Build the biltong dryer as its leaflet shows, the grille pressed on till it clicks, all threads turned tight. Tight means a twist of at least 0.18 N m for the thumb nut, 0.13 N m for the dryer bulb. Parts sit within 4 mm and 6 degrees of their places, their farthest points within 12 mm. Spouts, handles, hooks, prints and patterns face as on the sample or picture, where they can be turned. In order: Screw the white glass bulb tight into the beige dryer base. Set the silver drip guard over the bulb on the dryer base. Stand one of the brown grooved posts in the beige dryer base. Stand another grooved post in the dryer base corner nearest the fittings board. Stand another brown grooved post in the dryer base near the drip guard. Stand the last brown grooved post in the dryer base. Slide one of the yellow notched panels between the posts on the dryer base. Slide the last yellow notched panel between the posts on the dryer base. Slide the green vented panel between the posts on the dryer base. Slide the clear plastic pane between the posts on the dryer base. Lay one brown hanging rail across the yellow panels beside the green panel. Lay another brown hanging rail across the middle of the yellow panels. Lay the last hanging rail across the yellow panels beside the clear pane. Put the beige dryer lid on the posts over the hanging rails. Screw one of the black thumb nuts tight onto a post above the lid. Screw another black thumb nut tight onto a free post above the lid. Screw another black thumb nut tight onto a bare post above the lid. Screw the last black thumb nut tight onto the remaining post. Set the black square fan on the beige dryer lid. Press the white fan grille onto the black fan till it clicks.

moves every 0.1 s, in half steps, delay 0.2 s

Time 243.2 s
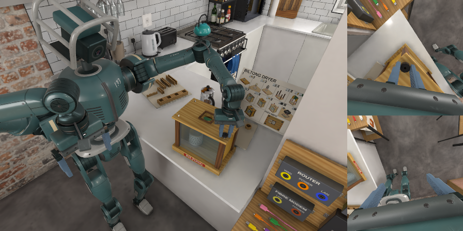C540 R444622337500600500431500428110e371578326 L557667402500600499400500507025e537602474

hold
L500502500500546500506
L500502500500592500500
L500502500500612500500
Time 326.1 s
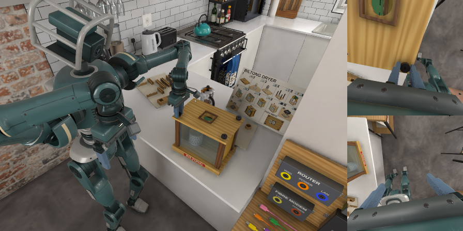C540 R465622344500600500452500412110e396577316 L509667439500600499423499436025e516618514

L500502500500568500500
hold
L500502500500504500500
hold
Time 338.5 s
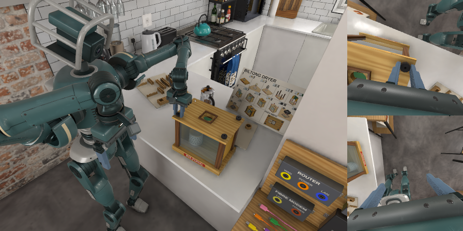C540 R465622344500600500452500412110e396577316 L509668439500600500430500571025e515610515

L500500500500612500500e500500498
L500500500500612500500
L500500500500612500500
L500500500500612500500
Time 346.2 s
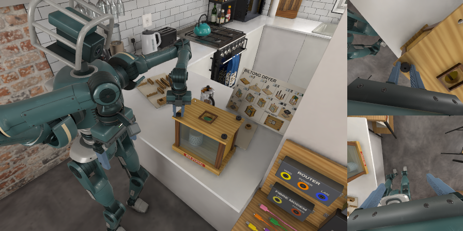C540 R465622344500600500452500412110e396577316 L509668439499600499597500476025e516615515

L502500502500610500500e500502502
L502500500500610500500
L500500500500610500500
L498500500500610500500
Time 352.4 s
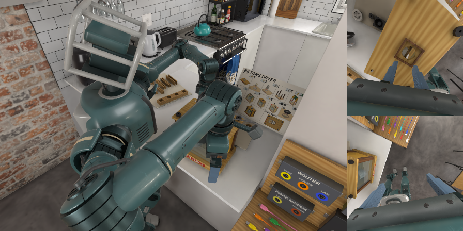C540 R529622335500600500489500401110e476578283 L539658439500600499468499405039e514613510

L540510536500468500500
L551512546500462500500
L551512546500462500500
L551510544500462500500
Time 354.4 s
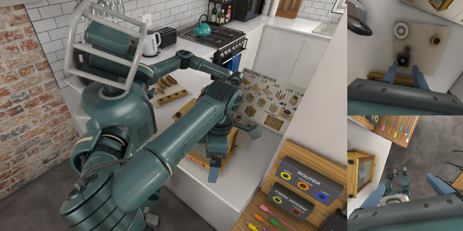C540 R529622335500600500489500401110e476578283 L585702480500600500579500438039e517630508

L514580513500490500500
L509546508500494500500
hold
hold
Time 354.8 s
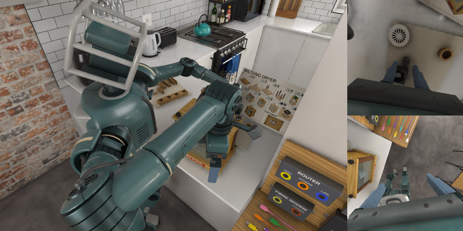C540 R529622335500600500489500401110e476578283 L588718483499600500583501444039e521637503

hold
hold
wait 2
L498500500
hold
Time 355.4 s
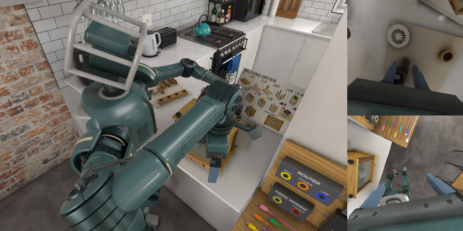C540 R529622335500600500489500401110e476578283 L588718483500600500583500444039e521637504

hold
hold
L500516500500502500500
L500532498500504500500
L500538498
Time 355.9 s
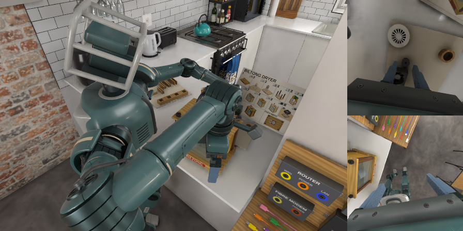C540 R529622335500600500489500401110e476578283 L588718483500600500583500444039e521638503

L500534500
L500520500
L500508500
hold
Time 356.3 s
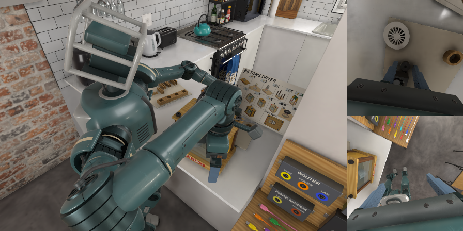C540 R529622335500600500489500401110e476578283 L588726483500600500582500443039e522641501

L500500500500500500492
hold
hold
L500500500500500500492
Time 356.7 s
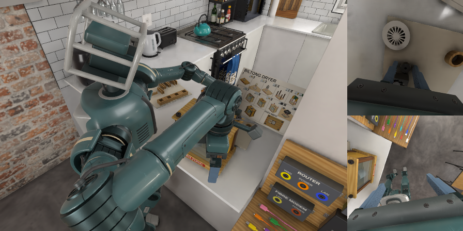C540 R529622335500600500489500401110e476578283 L588726483500600500582500443031e522641501

hold
L500500500500500500492
hold
L500500500500500500492
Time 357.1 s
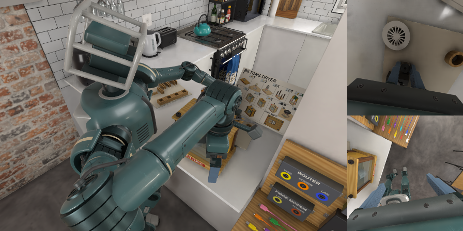C540 R529622335500600500489500401110e476578283 L588726483500600500582500443025e522641501

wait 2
L498470500
L498442500500496500500
L494436499500486500500e491464519
L485450495500474500500
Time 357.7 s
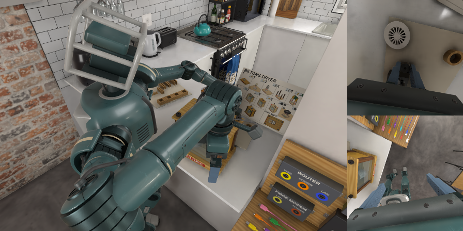C540 R529622335500600500489500401110e476578283 L588720483500600500583500444025e521638503

L471450493500454500500
L461442491500434500500
L455434490500424500500
L455434490498422502500
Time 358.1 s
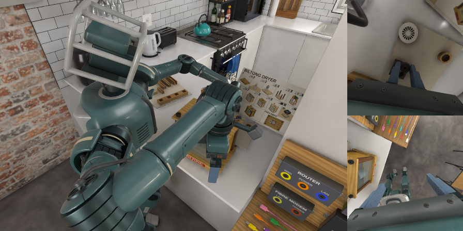C540 R529622335500600500489500401110e476578283 L583709481500600500596500472025e516632509

L455436490498422502500
L457436488500422500500
L455436488500424500500
L455434490500422502500
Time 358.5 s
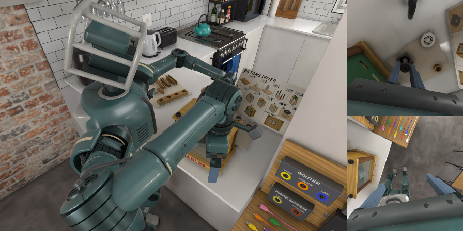C540 R529622335500600500489500401110e476578283 L573695479501600500596499528025e508627516

L455434490500422502500e471478517
L455436490500422502500e473478515
L455436488500422500500
L455436490500422500500
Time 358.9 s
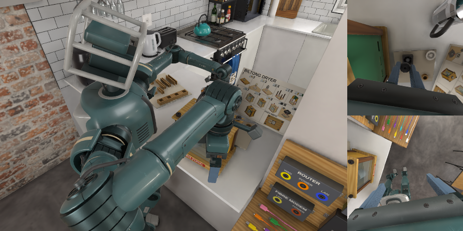C540 R529622335500600500489500401110e476578283 L564681477500600500567500574025e502623520

L455434490500422502500
L455438490500422502500
L457450488500422500500
L457464488500422500500
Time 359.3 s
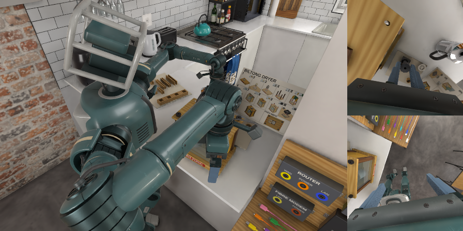C540 R529622335500600500489500401110e476578282 L555667475500600500517500599025e496621522

L455472490500422502500
L455476490500422502500
L457478488500422500500
L457480488500422500500
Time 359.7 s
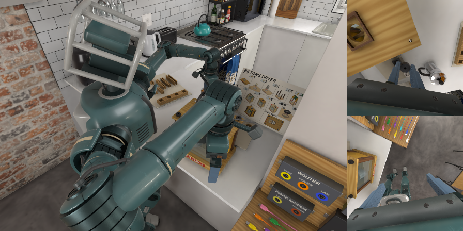C540 R529622335500600500489500401110e476578282 L545660472500600500462500592025e492621524

L455480488500422500500
L457480490500424502500
L461490491500432502500
L469500492500442500500
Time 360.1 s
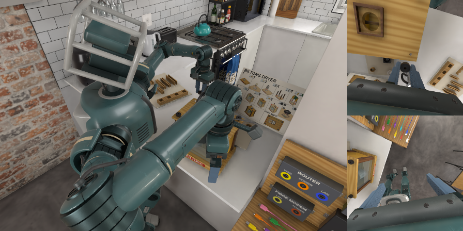C540 R529622335500600500489500401110e476578282 L536656470500600501419500558025e489621525

L481504494500466500500
hold
hold
L502502500500500500500
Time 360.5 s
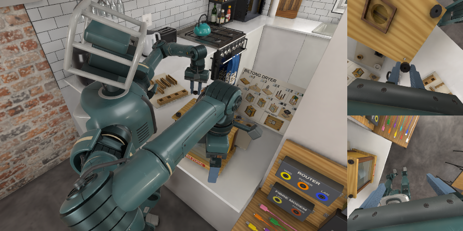C540 R529622335500600500489500401110e476578283 L532656469500600501406500534025e487621526

L500502500500496500500
L500510500500484500500
L500518500500474500500
L500524500498468500500
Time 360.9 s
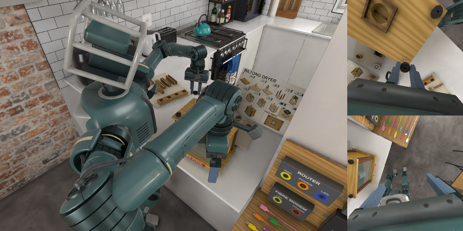C540 R529622335500600500489500401110e476578283 L532656469500600501405500532025e487621526

L500524500498466500500
L500522500500464500500
L500522498500466500500
L500514498500480500500
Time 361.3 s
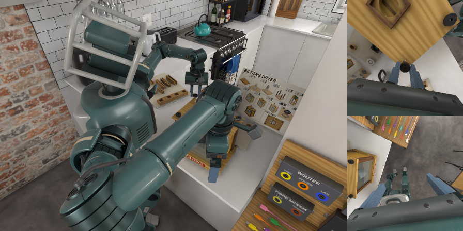C540 R529622335500600500489500401110e476578283 L532662469500600500400500505025e485622526

hold
L500500500
L500500500500500500500
hold
L502504500
L504510501
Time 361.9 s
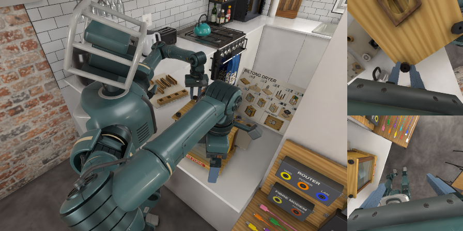C540 R529622335500600500489500401110e476578283 L532664469500600500400500496025e485623527

L504516501
L502518500
L500512500
hold
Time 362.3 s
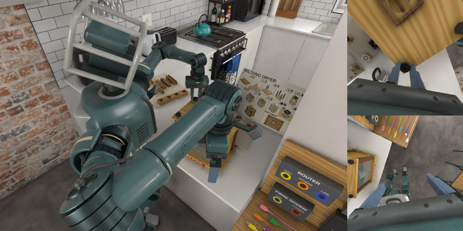C540 R529622335500600500489500401110e476578283 L532667469500600500400500496025e485623527

hold
L500502500500542500500
L500502500500586500500
L500502500500608500500
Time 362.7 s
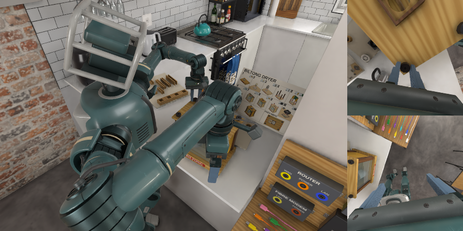C540 R529622335500600500489500401110e476578283 L532667469500600500400500507025e485623527

L500502500500610500500
L500502500500610500500
L500502500500610500500
L500502502500610500500
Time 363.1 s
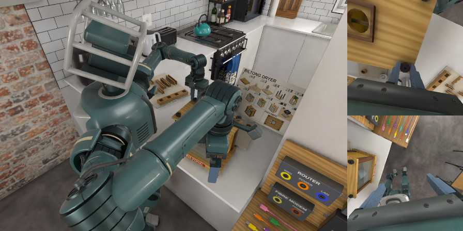C540 R529622335500600500489500401110e476578283 L532667469500600500433500575025e485624527

L500502502500610500500
L500502500500610500500
L500502500500610500500
L500502500500610500500
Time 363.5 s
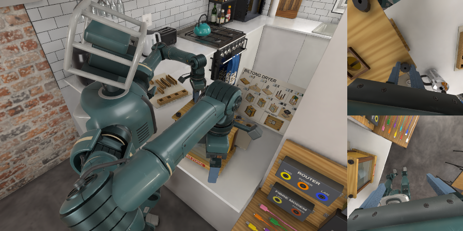C540 R529622335500600500489500401110e476578282 L532667469500600500506500600025e485624527

L500502502500610500500
Re500500500 L500502502500610500500e496494501
L500502502500610500500
L502502500500610500500
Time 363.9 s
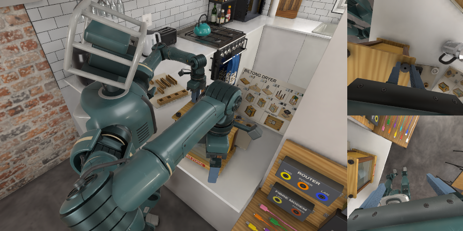C540 R529622335500600500489500401110e476578283 L532667469500600500574500567025e485624527

L502502500500608500500
L500502500500608500500
L500502500500608500500
L500502502500610500500
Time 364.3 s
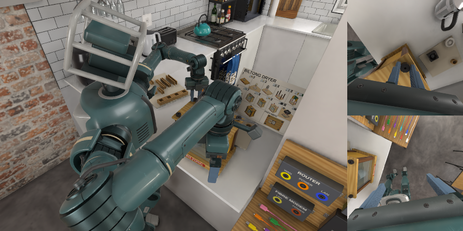C540 R529622335500600500489500401110e476578283 L532667469500600500600500495025e485624527

L500502502500610500500
L500502500500610500500
L502502500500608500500
L502502500500608500500
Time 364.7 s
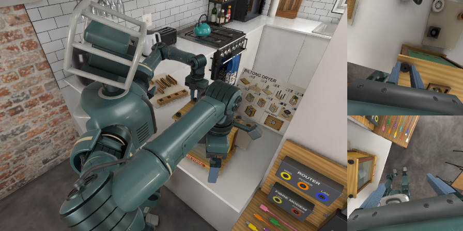C540 R529622335500600500489500401110e476578283 L532667469500600500566500425025e485624527

L500502500500608500500
L500502500500610500500
L500502500500610500500e496494501
L500502500500608500500
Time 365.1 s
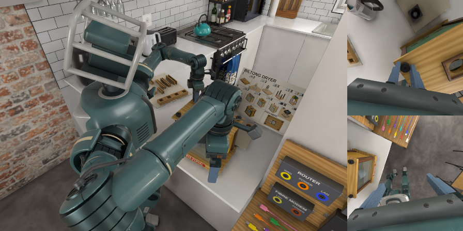C540 R529622335500600500489500401110e476578283 L532667469500600500504500400025e485624527

L500502500500602500500
L500502500500566500500
hold
L500502500500504500500
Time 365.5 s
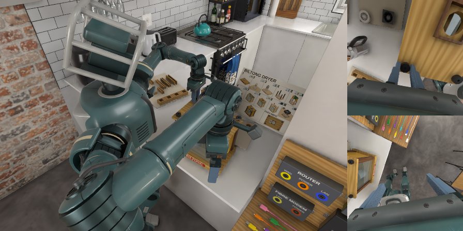C540 R529622335500600500489500401110e476577282 L532667469500600500434500425025e485624527

hold
hold
L500502500500498500510
L500502500500498500509
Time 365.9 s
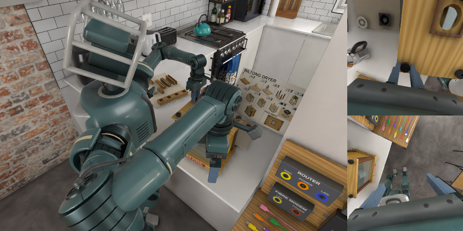C540 R529622335500600500489500401110e476577282 L532667469500600500432500427025e485624527

hold
L500498500
L500498500500492500500
L502498500500456500500
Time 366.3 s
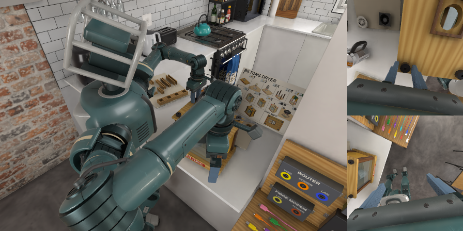C540 R529622335500600500489500401110e477577282 L532667469500600500433500426034e485624527

L502500500500416500500
L500500500500394500500
L500500500500388500500
L500500500500386500500
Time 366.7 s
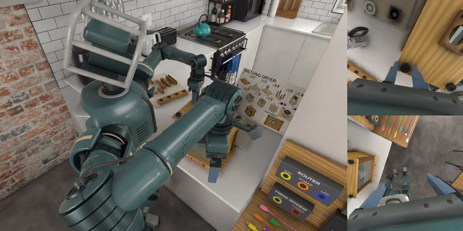C540 R529622335500600500489500401110e476577282 L532667469500600500476500403034e485624527

L500500500500388500500
L500500500500388500500
L500500500500388500500
L500500500500388500500
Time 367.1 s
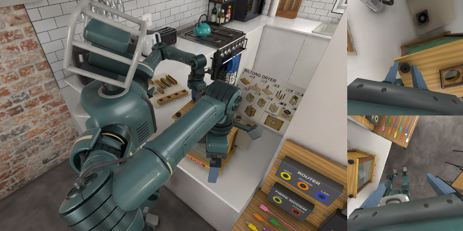C540 R529622335500600500489500401110e477577282 L532667469500600500555500416034e485624527

L500500500500388500500
L500500500500388500500
L500500500500388500500
L500500500500390500500
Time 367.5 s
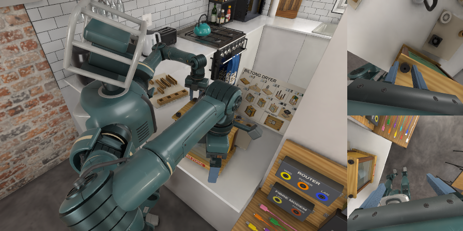C540 R529622335500600500489500401110e477577282 L532667469500600500598500482034e485625527

Re500500500 L500500500500388500500e496492501
L500500500500388500500
L500500500500388500500
L500502500500388500500
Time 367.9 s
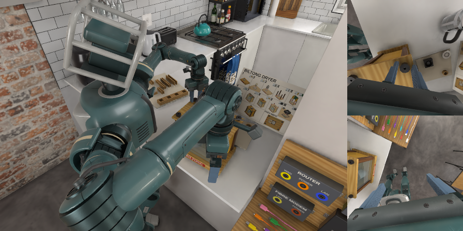C540 R529622335500600500489500401110e477577282 L532667469500600500581500558034e485624527

L500500500500388500500
L500500500500388500500
L500500500500388500500
L500500500500388500500
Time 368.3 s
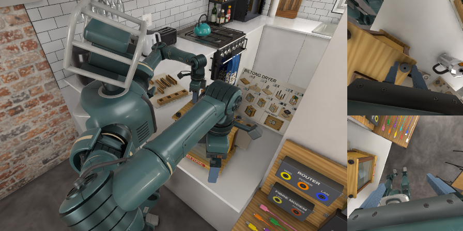C540 R529622335500600500489500401110e477577282 L532667469500600500514500599034e485624527

L500500500500388500500
L500500500500388500500
L500500500500388500500
L500500500500388500500
